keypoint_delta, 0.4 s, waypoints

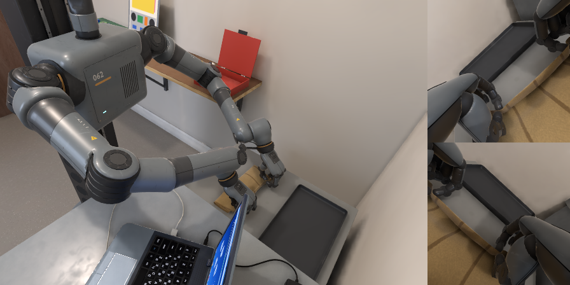R 145 734 508, 0 100 0, 84 0 -55, 0, tips 17 37 107, 24 51 108, 6 45 64, -14 42 56. L 258 738 636, -1 100 1, -67 -1 74, 0, tips 17 -36 107, 24 -50 108, 6 -45 63, -14 -43 56. Base. Camera 753, 4 65 76, 100 -6 0

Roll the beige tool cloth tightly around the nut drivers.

R500504499498499503506499498t501506497i500494497m500500500r500500500 L500503500499500503505500497t501494498i499506496m500500501r500500500 B500500500
